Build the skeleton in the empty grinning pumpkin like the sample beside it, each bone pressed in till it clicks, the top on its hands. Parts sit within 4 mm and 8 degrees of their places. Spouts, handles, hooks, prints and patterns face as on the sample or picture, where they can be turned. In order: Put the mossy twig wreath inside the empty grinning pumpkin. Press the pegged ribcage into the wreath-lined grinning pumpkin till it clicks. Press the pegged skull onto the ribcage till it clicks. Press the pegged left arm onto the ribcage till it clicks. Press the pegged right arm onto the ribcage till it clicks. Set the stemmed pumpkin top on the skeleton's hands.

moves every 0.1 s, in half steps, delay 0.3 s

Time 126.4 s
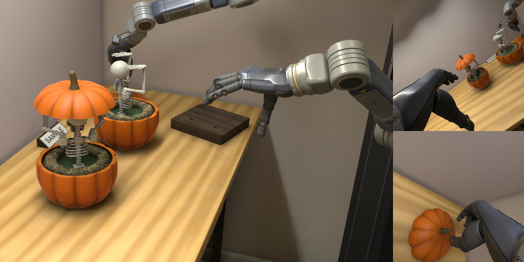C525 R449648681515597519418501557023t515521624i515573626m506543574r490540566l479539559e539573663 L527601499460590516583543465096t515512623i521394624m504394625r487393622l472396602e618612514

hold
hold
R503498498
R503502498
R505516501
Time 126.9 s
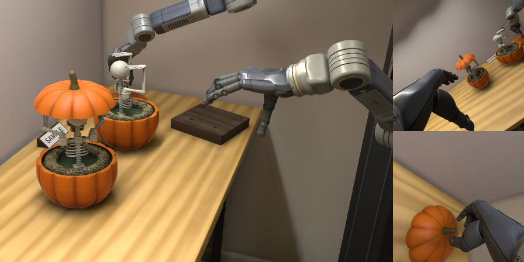C525 R450655683515596522417501556023t515521624i515573626m506543574r490540566l479539559e537575659 L527601499460590516583543465096t515512623i521394624m504394625r487393622l472396602e618612514

R508530507
R509536508
R508534509
R507528505
R506520503
R504508502
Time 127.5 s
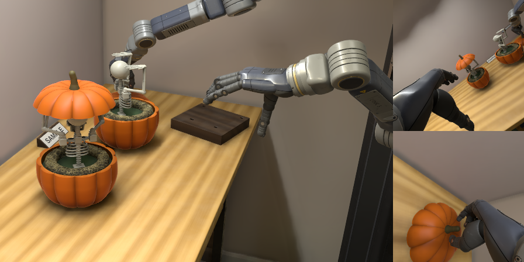C525 R451661684515596521417501556023t515521624i515573626m506543574r490540566l479539559e537577657 L527601499460590516583543465096t515512623i521394624m504394625r487393622l472396602e618612514

hold
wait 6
Rt500505500i500494500
hold
Ri500494500
Rt500504500i500493500
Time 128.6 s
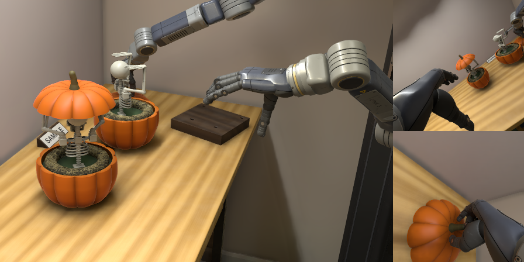C525 R451666685515596522417501556023t515521624i515573626m506543574r490540566l479539559e535579654 L527601499460590516583543465096t515512623i521394624m504394625r487393622l472396602e618612514

Rt499504500i500493500
Ri500493500
Rt500504500i501493500
Rt500504500i501493500
Rt500504500i501493499
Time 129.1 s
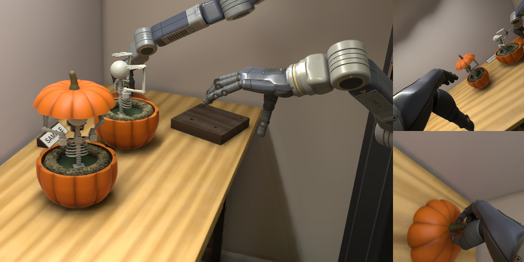C525 R451666685515596522417501556011t515527624i515564626m506543574r490540566l479539559e535579654 L527601499460590516583543465096t515512623i521394624m504394625r487393622l472396602e618612514

Rt500505500i500495499
Rt500504499i500495498
Rt501508498i502491497m500500498r500500498l500500499
Rt501512496i502487495m500500497r500500497l500500497
Rm500500497
Rt501513496i502487496m500500497r500500497
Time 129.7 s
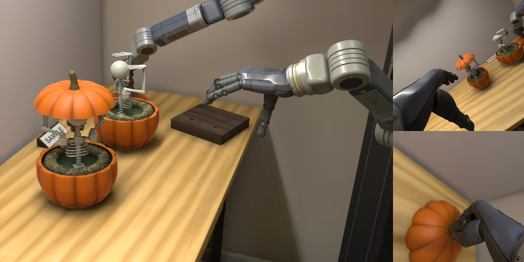C525 R451666685515596522417500556003t515531625i516556626m506543574r490540566l479539559e535579654 L527601499460590516583543465096t515512623i521394624m504394625r487393622l472396602e618612514

Rm500500497r500500497l501501498
R503482498m500500497l501501498
R502454499m500500497r500500497l501501498
R502424499m500500497l500500498e519472542
R502404499m500500497r500501497l500500498e522464547
R503396494500498500500e522464543
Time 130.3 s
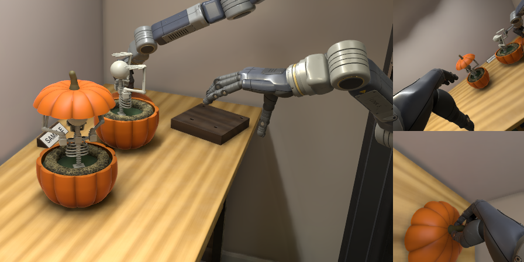C525 R452663685515596522417500556002t515532624i516555626m506544568r490540561l479540555e536579655 L527601499460590516583543465096t515512623i521394624m504394625r487393622l472396602e618612514

R504394484500494500500m500501497r499501498l500501498e519462537
R506396474499490498500e519462533
R506398467499488498500e514464529
R506400462500486500500t502512496r500501499l500501499e512462525
R505400460500484500500e507460521
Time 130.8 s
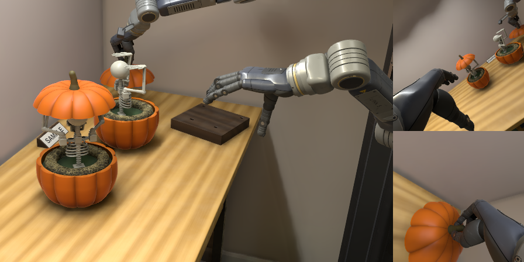C525 R452637683514596522415500553003t515532624i516555626m506544564r490541557l479541552e543570667 L527601499460590516583543465096t515512623i521394624m504394625r487393622l472396602e618612514

R507402459499484498500e503460517
R508402458499484498500e498462513
R507410448500484500500e496462509
R509424431500484500500e491464505
R511444415499482498500
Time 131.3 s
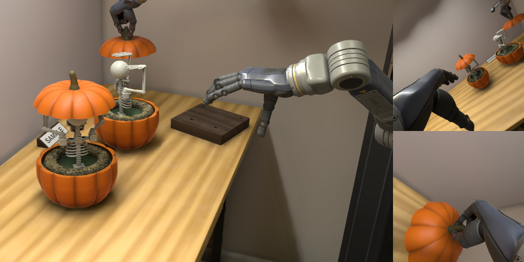C525 R453613674511596524409500542003t515532624i516555626m506545563r490542556l478542551e546559674 L527601499460590516583543465096t515512623i521394624m504394625r487393622l472396602e618612514

R513468402499484498500
R515484397500484500500e473496485
R515494394500482500500e472500484
R515498397499484498500e467502479
R515500397499484498500e463500475
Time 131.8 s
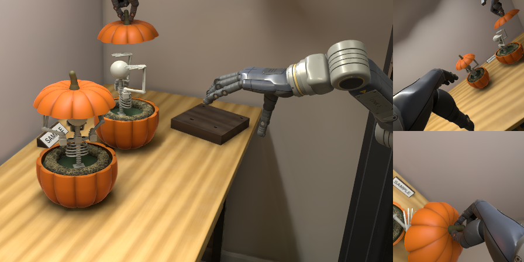C525 R455594651507596526403501525003t515532624i516555626m506545563r490542556l478542551e544552675 L527601499460590516583543465096t515512623i521394624m504394625r487393622l472396602e618612514

R514502407500486500500e463502473
R513510421500488500500e470506476
R510520446500490500500
R507528475
R503522494
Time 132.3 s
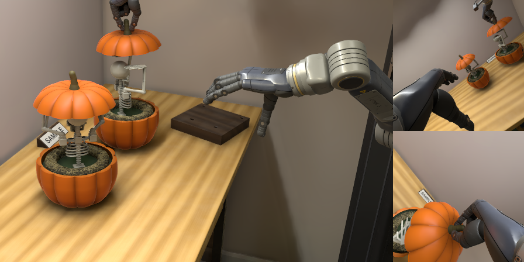C525 R458595624504596527401501511003t515532624i516555626m506545563r490542556l478542551e535552669 L527601499460590516583543465096t515512623i521394624m504394625r487393622l472396602e618612514

R503510501497500499500
hold
hold
hold
R502502499501500506500
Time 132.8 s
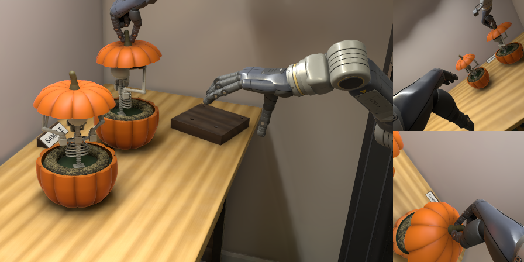C525 R459600619503597526400501507003t515532624i516555626m506545563r490542556l478542551e532555666 L527601499460590516583543465096t515512623i521394624m504394625r487393622l472396602e618612514

R502506499500498512500
R502504499500498512500
hold
R502500499500500504500
R503502498501498506500
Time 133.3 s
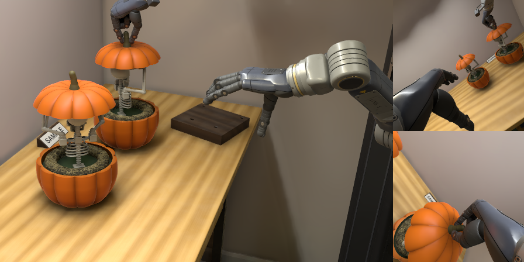C525 R459601619498597526400496506003t515532624i516555626m506545563r490542556l478542551e534557667 L527601499460590516583543465096t515512623i521394624m504394625r487393622l472396602e618612514

R503504498
R502506499
R503506501
R503506498
R503504498
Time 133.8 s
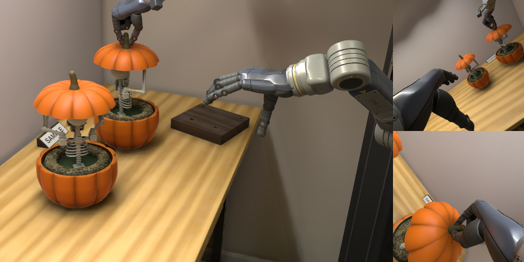C525 R459602619494596526400492505003t515532624i516555626m506545563r490542556l478542551e536558668 L527601499460590516583543465096t515512623i521394624m504394625r487393622l472396602e618612514

R502502499
R503502501
hold
hold
R502500499t501506499i501494498
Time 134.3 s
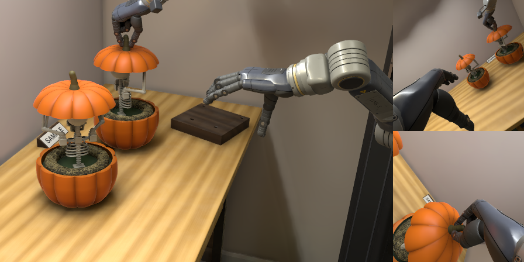C525 R459604619494596526400492506003t515532624i516555626m506545563r490542556l478542551e536559667 L527601499460590516583543465096t515512623i521394624m504394625r487393622l472396602e618612514

Rt501500500i500499500
R503498498t500498500i500501500
Rt500498500i500503500
Rt500497500i500504500
R503492498t501492500i499512499m500500502r500499502l500499501
R504476495t501485500i499519499m500500504r500497503l501497503e493484500
R505460488t500479500i499524499m500499504r500499506l500499504e487476498
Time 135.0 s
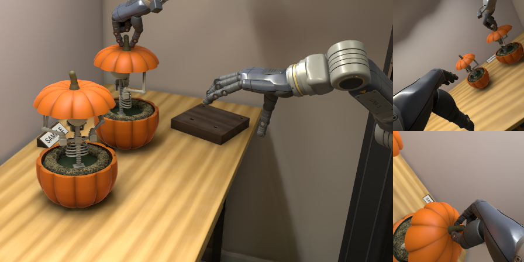C525 R459604619494596526400492506007t515529624i516557626m506545563r490542556l478542551e536559667 L527601499460590516583543465096t515512623i521394624m504394625r487393622l472396602e618612514

R506442483t500485500m500499507r500499504l500499503e480470493
R507432480t500493500m500499507r500500504l500499505e480470493
R506436483e483472494
R505448485t500501500m500500503r500500502l501499504e484474493
R506460490r500500502e487478494
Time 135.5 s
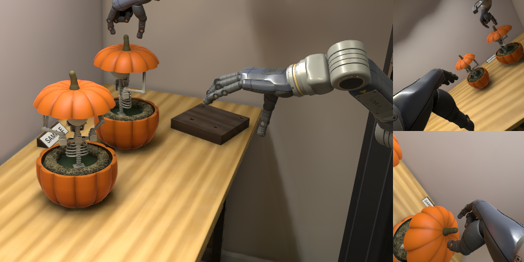C525 R459594616494596526400492506039t515509624i515583625m506543570r490540562l478540555e533554667 L527601499460590516583543465096t515512623i521394624m504394625r487393622l472396602e618612514

R505472493r500500502
R504486495
Rr500501501
R502498499
hold
